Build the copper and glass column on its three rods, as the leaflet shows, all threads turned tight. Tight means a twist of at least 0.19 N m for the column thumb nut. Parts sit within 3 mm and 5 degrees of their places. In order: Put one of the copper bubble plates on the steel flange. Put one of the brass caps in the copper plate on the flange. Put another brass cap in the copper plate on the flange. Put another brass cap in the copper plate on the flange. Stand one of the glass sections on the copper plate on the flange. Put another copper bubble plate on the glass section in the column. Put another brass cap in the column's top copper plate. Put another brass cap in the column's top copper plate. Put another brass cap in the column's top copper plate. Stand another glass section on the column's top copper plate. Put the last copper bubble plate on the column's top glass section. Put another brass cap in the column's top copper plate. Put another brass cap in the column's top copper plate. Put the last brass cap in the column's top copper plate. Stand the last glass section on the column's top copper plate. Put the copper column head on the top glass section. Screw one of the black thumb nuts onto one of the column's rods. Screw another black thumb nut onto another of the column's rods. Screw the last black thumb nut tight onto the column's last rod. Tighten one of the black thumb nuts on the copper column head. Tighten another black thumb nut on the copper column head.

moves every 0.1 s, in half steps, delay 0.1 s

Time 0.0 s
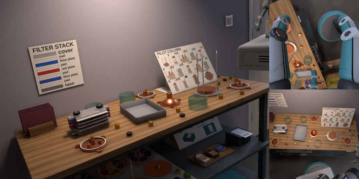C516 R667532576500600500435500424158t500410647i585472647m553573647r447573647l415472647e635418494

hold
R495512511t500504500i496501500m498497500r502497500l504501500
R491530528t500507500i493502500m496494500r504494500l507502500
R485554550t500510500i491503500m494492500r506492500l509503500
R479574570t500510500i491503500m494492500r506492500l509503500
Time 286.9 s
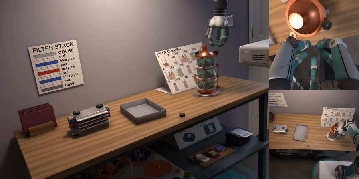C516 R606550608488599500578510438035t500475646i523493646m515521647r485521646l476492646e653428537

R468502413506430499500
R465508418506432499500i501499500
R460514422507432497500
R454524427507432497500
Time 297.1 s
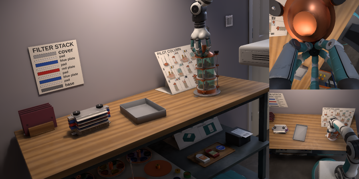C516 R586562610505599510493510401020t500481646i517492645m512513645r493515644l483496645e636434549

R503500499511590509500t501518489i482510488m483482484r506481489l518506489
R503500499508602513500
R504500500508606513500t501518489i484511489m483484486r505482490l518505489
R503500499508608513500t501517489r505482490l519504488
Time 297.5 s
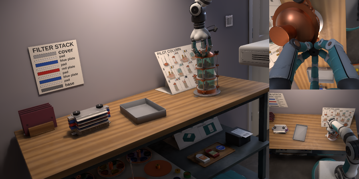C516 R585562610507599513432514428019t500480646i516491645m512513645r492514644l483495645e636434548

R503500499509608515500t501518489i485511490m485484487r505482490
R504500500509608515500t501518489m487483487l520507488
R504500500508608513500t501519488i483508489m487480485r511482487l522511485
R502500501508608513500t501519488i482506489m488478484r514481485l523512483
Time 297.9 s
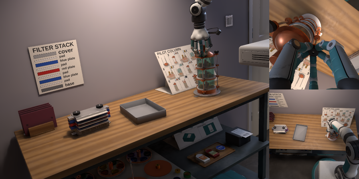C516 R586562610507599513400507499020t500481645i516496644m508515645r487513645l482491646e636434548

R502498501509606515500t501519488i482504489m488477484r516481484l524513482
R504498500509606515500t501520488i481504489m487477483r517480483l525514482
R504498500507608514500t501520487m486477482r517479482l525514481
R503498499508608513500t501519488m485477482
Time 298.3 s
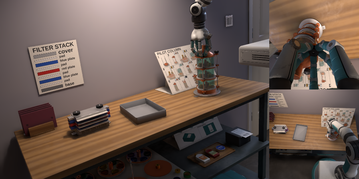C516 R586562610507599513429496571019t500483645i516496643m510514645r488514646l483493646e636434548

R503498499508606513500t501519489
R503498499510606514500
R503498499509606515500t501518489i481504489m483477481r516477481l524511482
R503498499509606515500
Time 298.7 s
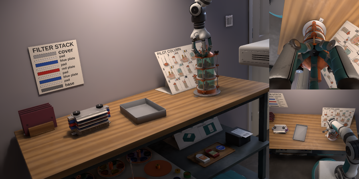C516 R586562610507599513501487599020t500483644i516496644m511514646r489515646l483494645e636434548

R503498499508606513500t501517489i481503489m482477480r515476481l523510484
R503498499508604513500
R503498499510604514500t501516490r514477482l522510485
R504498500510604514500
